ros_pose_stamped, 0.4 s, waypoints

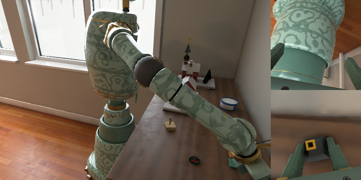R 567 -606 859, 60 3 -80, 5 -100 0, 39. L 45 292 626, -1 -58 -82, 100 0 -1, 110. Base. Camera 203 -1008 1323, -7 91 -41, 100 9 1
right_pose: {position: {x: 0.5670, y: -0.6058, z: 0.8587}, orientation: {x: -0.949, y: -0.025, z: -0.315, w: 0.008}}
right_gripper: {position: 0.0391}
left_pose: {position: {x: 0.0447, y: 0.2919, z: 0.6261}, orientation: {x: 0.675, y: 0.674, z: -0.217, w: 0.210}}
left_gripper: {position: 0.1100}
base: {forward: 0.0000, left: 0.0000, turn_left: 0.000}

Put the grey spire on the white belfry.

right_pose: {position: {x: 0.5557, y: -0.5604, z: 0.9114}, orientation: {x: -0.946, y: -0.075, z: -0.315, w: 0.024}}
right_gripper: {position: 0.0333}
left_pose: {position: {x: 0.0447, y: 0.2920, z: 0.6262}, orientation: {x: 0.675, y: 0.674, z: -0.217, w: 0.210}}
base: {forward: -0.0001, left: 0.0000, turn_left: 0.000}
